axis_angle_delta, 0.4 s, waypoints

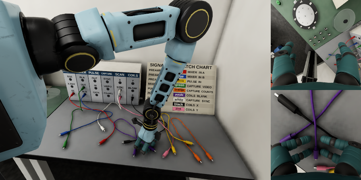R 77 -461 -7, 3 1 -100, 36 -93 0, 19, tips 19 -18 109, 19 18 109, -19 18 109, -19 -18 109. L 547 106 361, 0 0 -100, 29 -96 0, 112, tips 19 66 131, 19 -66 131, -19 -66 131, -19 66 131. Base. Camera -256 -198 520, 76 -44 -48, -49 -87 3

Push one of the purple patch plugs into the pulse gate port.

right position: 0.1 0.0 -0.5; rotation: 0.60 -0.78 -0.20 0.2; gripper: 0.5; thumb: 0.0 0.8 0.0; index: 0.0 -0.8 0.0; middle: 0.0 -0.6 0.1; ring: 0.0 0.6 0.1
left position: 0.0 0.0 0.0
base: 0.0 0.0 0.0
